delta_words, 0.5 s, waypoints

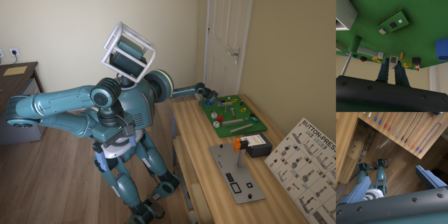R -166 480 501, 0 100 0, -57 0 -82, 110. L 342 863 1372, 73 67 11, -15 0 99, 15. Base. Camera 916, -2 56 83, 100 4 0

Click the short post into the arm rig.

L left 63 up 70 near 89 tipnear 9 ccw 24 tipleft 22 close 15 B500500500
